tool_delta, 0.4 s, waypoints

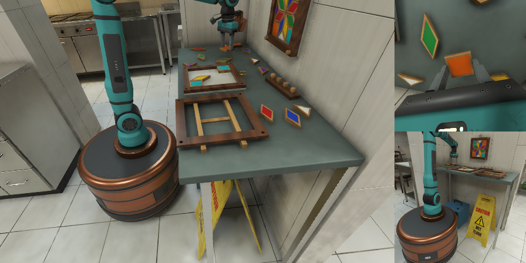R 143 316 1123, 0 100 0, -56 0 83, 56. Camera 1232, -4 63 78, 100 6 0

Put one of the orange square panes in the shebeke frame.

R651450492500500532490
